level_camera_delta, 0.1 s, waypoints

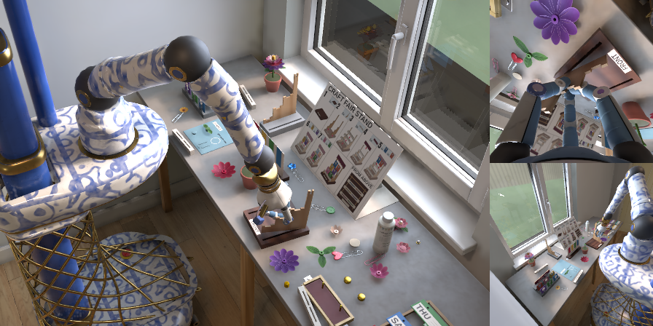R 108 1238 1099, 28 96 10, -53 7 85, 0, tips 0 -10 147, -2 5 142, -9 1 146. Base. Camera 1320, 0 69 73, 100 0 0

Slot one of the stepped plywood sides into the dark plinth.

R499499500502507501504t500516491i494487493m519492488 B501500500
